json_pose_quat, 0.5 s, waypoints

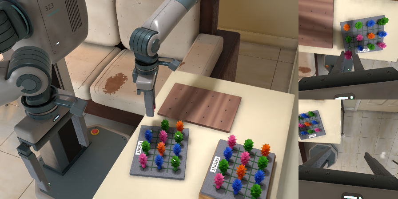R 488 -458 272, 0 0 -100, 0 -100 0, 128. L 494 -80 115, 0 1 -100, 34 -94 -1, 26. Base. Camera 923 -758 867, -40 63 -66, 87 48 -7
{"right": {"position": [0.488, -0.458, 0.272], "rotation": [0.000, -1.000, 0.000, 0.001], "gripper": 0.128}, "left": {"position": [0.494, -0.080, 0.115], "rotation": [0.003, -0.985, -0.172, 0.002], "gripper": 0.026}, "base": [0.000, 0.000, 0.000]}

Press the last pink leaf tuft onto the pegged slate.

{"right": {"position": [0.489, -0.457, 0.272]}, "left": {"position": [0.493, -0.088, 0.108], "rotation": [0.000, -0.985, -0.172, 0.001], "gripper": 0.000}}
